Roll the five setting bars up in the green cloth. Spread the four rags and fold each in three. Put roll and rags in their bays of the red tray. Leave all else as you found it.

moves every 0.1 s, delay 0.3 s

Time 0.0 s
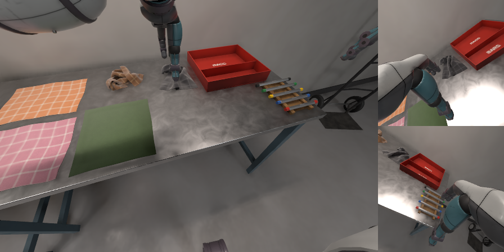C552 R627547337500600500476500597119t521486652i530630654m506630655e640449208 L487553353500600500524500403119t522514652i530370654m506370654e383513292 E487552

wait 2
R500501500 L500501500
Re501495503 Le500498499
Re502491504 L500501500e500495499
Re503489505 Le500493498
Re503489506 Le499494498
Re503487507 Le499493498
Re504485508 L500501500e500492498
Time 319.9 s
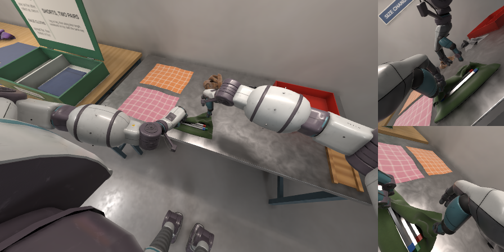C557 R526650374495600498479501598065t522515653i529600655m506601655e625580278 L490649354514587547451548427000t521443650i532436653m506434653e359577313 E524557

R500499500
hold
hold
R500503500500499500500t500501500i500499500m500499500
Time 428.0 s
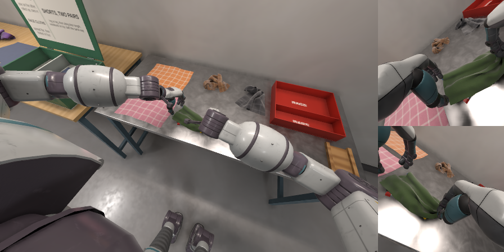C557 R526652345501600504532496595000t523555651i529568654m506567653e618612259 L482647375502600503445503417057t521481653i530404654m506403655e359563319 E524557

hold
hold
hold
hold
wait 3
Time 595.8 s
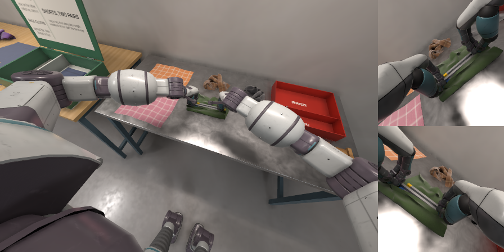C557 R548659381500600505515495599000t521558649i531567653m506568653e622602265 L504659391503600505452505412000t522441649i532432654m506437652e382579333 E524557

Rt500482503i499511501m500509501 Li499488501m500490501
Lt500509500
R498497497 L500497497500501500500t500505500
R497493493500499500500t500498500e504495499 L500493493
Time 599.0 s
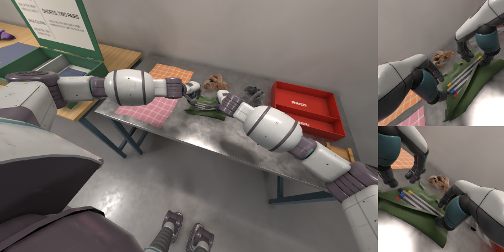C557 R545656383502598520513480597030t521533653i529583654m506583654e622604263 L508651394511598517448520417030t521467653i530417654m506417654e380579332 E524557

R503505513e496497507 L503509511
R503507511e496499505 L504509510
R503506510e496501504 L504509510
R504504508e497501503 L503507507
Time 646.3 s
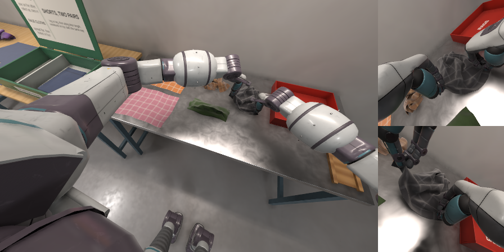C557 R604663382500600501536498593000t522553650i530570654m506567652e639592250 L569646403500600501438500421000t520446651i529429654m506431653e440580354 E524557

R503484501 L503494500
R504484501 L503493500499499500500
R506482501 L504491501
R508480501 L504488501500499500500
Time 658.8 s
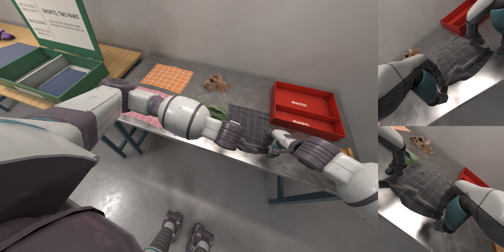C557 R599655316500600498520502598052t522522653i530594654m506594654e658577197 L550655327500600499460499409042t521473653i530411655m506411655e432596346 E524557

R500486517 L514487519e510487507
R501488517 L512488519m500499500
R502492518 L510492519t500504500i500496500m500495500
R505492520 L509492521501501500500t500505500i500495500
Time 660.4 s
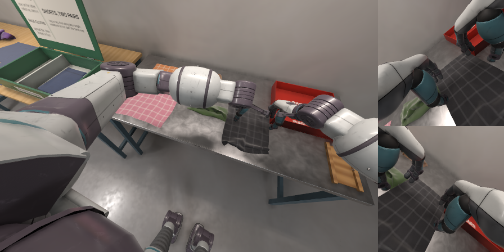C557 R604641347500600501516499599052t522522653i530594654m506594654e657577219 L566640359500600501452501412052t521478653i530406655m506406655e437583352 E524557

R500500500t500498500i500502500m500502500 L499501499m500499500
R499502496t500495500i500505500m500505500 L498503496501502500500t500504500i500496500m500496500
R498505492500499500500t500495500 L497505491501505500500t500507500i500494500m500493500e494499500
R498507488 L495506486500507499500i500494500e490499500
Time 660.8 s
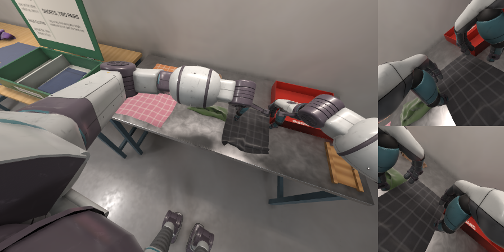C557 R605640348500600502515498599052t522522653i530594654m506594654e657577219 L566640360501600501452501412052t521478653i530406655m506406655e437583353 E524557

R498508485500498499500 L493507483500508499500
R497510482500498500500 L492509480500509500500
R496511481500498500500 L491510478500510500500
R497512481500498500500 L491511477500511500500
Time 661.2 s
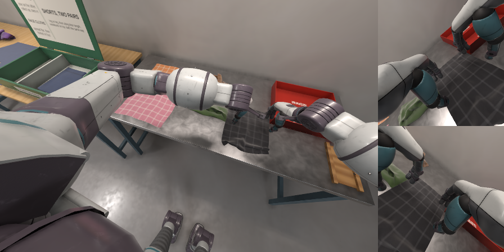C557 R604642344500600502514498599061t521517653i530598654m506599654e657577217 L564642355501600502446502416064t521484653i530400655m506400655e435583352 E524557

R496513480500497500500 L491513477500511499500e486502497
R496513480500497500500 L491513478500510499500e487501497
R496513481500498500500 L491513479500510500500
R496513484501498500500 L493513480499509500500
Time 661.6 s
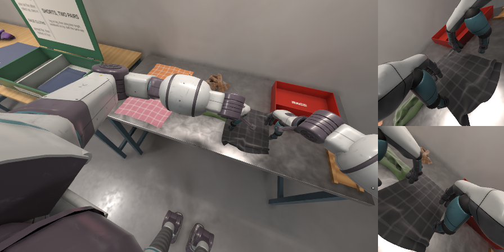C557 R603647336500600502511498599061t521517653i530599654m506599654e658577210 L561646346502600502434503425065t521485653i530399655m506399655e429585351 E524557

R497514486 L494514484499507500500
R498513489500499500500 L495513488500505500500
R499512492 L496512491500504500500
R498513495 L498513495
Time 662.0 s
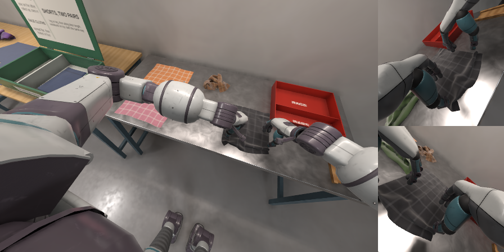C557 R601652329501600503507497600061t521517653i530599654m506599654e658578204 L558652338502600502424503435065t521485653i530399655m506399655e425586349 E524557

R499514498e499502500 L499513498
R499514499 L500514498
R500513499 L499514499
R499513499 L499513499
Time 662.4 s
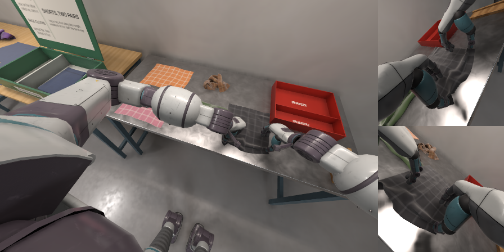C557 R600658326501600503507497600061t521517653i530599654m506599654e658579201 L556657334502600502421503438065t521485653i530399655m506399655e423589348 E524557

R500509500t500499500i500501500m500501500 L500508500e500502500
R500504499t500497500i500503500m500502500 L500504499t500501500i500499500m500499500
R500501498t500499500i500501500m500501500 L499501499
R500501497t500495500i500504500m500503500 Lt501503500i500497500m500497500
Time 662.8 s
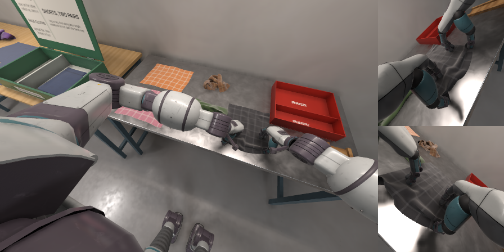C557 R600663326501600503507497600061t521517653i530599654m506599654e657581202 L556663334502600502421503438065t521485653i530399655m506399655e423592346 E524557

R500501497t500497500i500501500m500501500 L498501499t501502500i500499500m500499500
R500501497t500493500i500504500m500504500 Lt501506500i500497500m500497500
R500501498t501496500i500501500m500501500 L498501499t501504500i500499500m500499500
R500501498t501493500i500504500m500504500 Lt500507500i500497500m500497500
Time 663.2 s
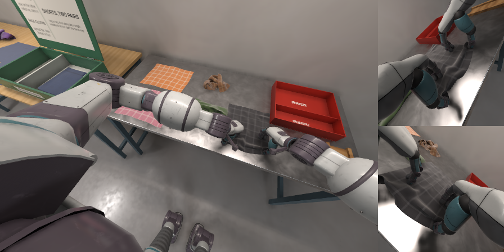C557 R600663325501600503507497600066t521515653i530601654m506602654e657581201 L556663334502600502421503438068t521485653i530398655m506397655e423591346 E524557

R501501497t501496500i500501500m500501500 L499501499t500504500i500499500m500499500
R501501497t501494500i500504500m500504500 L499501499t500507500i500497500m500497500
R500501498t500497500i500501500m500501500 L498501499t500504500
R499501498t500494500i500504500m500505500 L498501499t500506500i500496500m500496500
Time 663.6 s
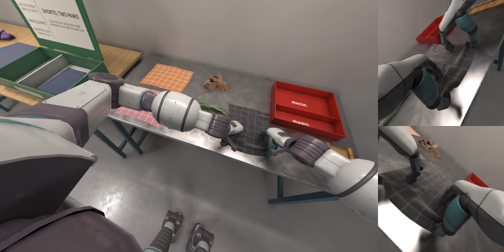C557 R600663324501600503507497600074t521510653i530604654m506604654e657581200 L555663333502600502421503438074t522490653i530395655m506395655e422591346 E524557

R500501497t500497500i500501500m500502500 L499501499i500498500m500498500
R500501497t500494500i500505500m500505500 L499501499t500505500i500497500m500497500
R500501498t500498500i500502500m500501500 L499501499t500504500i500497500m500497500
R499501498t500495500i500505500m500504500 L499501499t500504500
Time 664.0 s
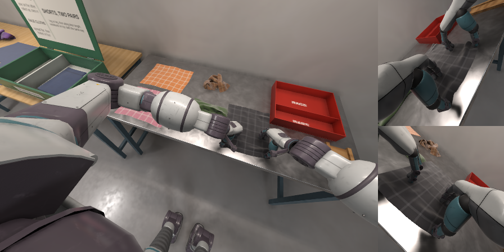C557 R600664323501600503507497600082t521505653i530607654m506608654e657581200 L555663333502600502421503438082t522494653i530392655m506392655e422591346 E524557

R500501497t501498500i500502500m500502500 L499501499t500504500i500497500m500497500
R500501497t501495500i500505500m500505500 L499501499
R500501498t501498500i500502500m500502500 L498501499t500503499i500497500m500497500
R500501498t500495500i500505500m500505500
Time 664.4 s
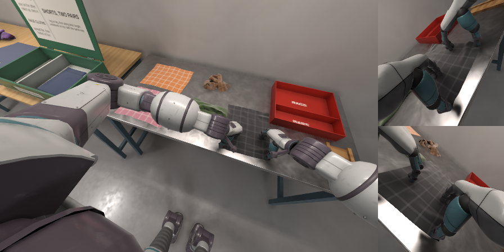C557 R600664322501600503507497600090t521501653i530611654m506611654e657580199 L554663332502600502421503438089t521499653i530389655m505389655e421592346 E524557

R500501498t499494500i500505500m500505500 L499501499
Lt499501500
R501501499 L500500499
R501498499 L500497500t499499501
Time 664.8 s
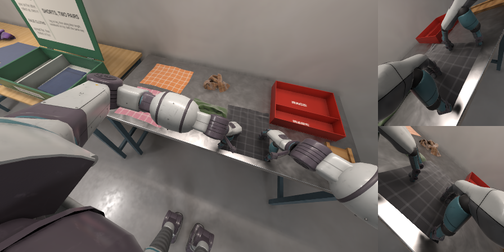C557 R600664321501600503507497600096t522498653i530615654m506615654e657580198 L554663332502600502421503438094t522500653i530386655m505387655e421592346 E524557

R501494500t499500500 L500493500t500499500
R501490500t499502500 L500489501t500498500
R500487500t500504500 L500487500t500498500
R500486500 L500487500
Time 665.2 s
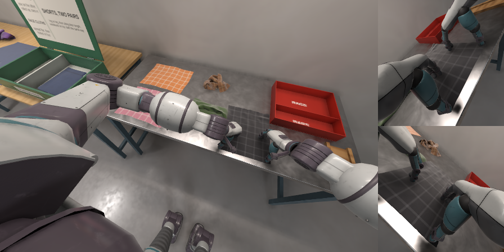C557 R600663320501600503507497600106t522493653i530619654m505619654e657580197 L553663332502600502421503438095t521501653i530386655m505386655e421592345 E524557

R500486501i500497500m500498500 L500487501t500497500i500501500m500502500e501491504
R501487503t500504500i500494500m500495500 L502486504500499500500t500494500i500504500m500505500e502491505
R501486507t500507500i500491500m500491500 L504486507500497500500t500491500i500508500m500508500e504492505
R501486512t500510500i500489500m500490500 L506486512499494500500t500489500i500510500m500510500
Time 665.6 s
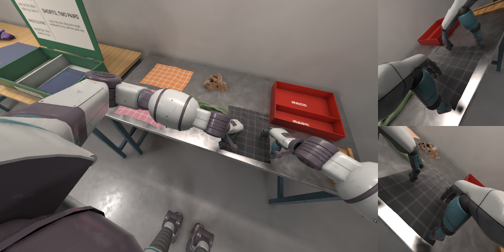C557 R600658321501600503507497600102t521496653i530619654m505619654e658578197 L553658332502600502421503438093t521499653i530386655m505386655e420590346 E524557

R502484517500501500500t500510500i500489500m500489500 L508484518500492500500t500489500i500511500m500511500
R504484521499502501500t500511500i500489500m500489500e501497519 L510485521500491501500t500489500i500511500m500511500
R505485524499503500500t500511500i500489500m500489500e501497521 L512485523500490501500t500498500i500501500m500501500
R504485526t500511500i500495500m500495500 L513485526500489501500t501488499i500507499m500504499
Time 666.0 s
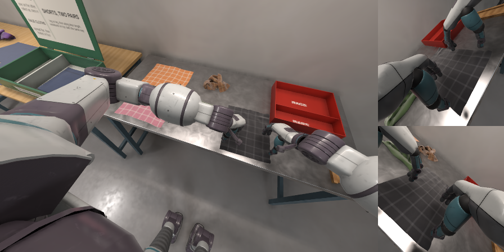C557 R600652324501600503507497600084t522504653i530608654m506609654e659576199 L555651336503600502425503434073t521489653i530395655m505395655e422587348 E524557

R503485525500502500500t500509500i500495500m500495500 L513485526500489500500t500501500i500502500
R504487523500502500500t500501500m500498500 L511488524500489500500t500498500i500505500m500505500e516495505
R503488521500502500500t500510499i499490499m500494499 L510489521500491500500t500496500i500504500m500502500e515494505
R502491517500502500500t499500500i500499500m500498500 L509491516500493500500t501483497i500511498m500505499e513495503
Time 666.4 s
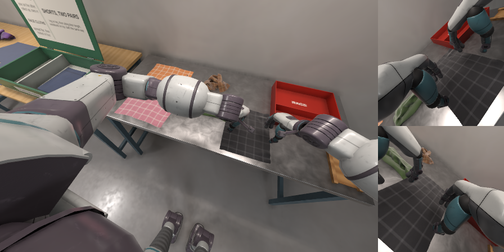C557 R602645334500600502510498599060t522517653i530597654m506598655e658576207 L560645346501600502436502423056t522479653i530403654m506402654e428585350 E524557

R502493512t500503500i500498500m500498500 L506494512500495500500t500499500i499500500m500501500
R502496506t500498501i500504501 L503496507501497500500i500497500
Li500494501m500498501
hold
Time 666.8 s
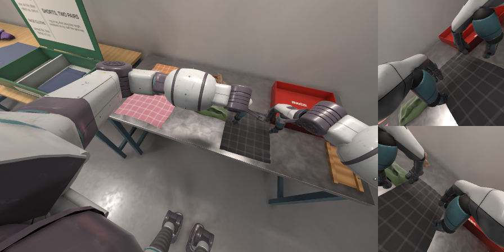C557 R603641342500600502513498599048t521524653i530590654m506594654e658576214 L564641353501600501445502417046t522474653i530409654m506406654e434583352 E524557

L500500500500500500500
R500501501t500501500i500499500 Lt500499500i500501500m500501500
R501505503500501500500 L501505504500499500500t500499500
R502510507 L502510508
